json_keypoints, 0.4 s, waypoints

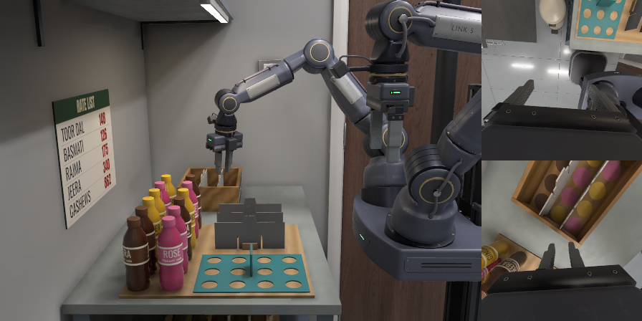R 568 -217 147, 9 -11 -99, -76 -65 0, 26. L 218 382 335, 0 0 -100, 0 -100 0, 110. Base. Camera 438 1218 510, 5 -97 -23, -100 -5 -2
{"right": {"points": [557.0, -204.1, 266.0, 585.7, -201.8, 147.2, 550.5, -232.0, 147.2]}, "left": {"points": [218.3, 381.9, 455.4, 218.0, 316.8, 335.4, 218.0, 446.8, 335.4]}, "base": [0.0, 0.0, 0.000]}

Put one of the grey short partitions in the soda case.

{"right": {"points": [520.4, -138.7, 268.1, 544.3, -123.5, 149.2, 526.4, -166.2, 149.1]}, "left": {"points": [218.0, 382.0, 455.4, 217.9, 317.0, 335.4, 217.9, 447.0, 335.4]}, "base": [0.0, -0.2, 0.000]}
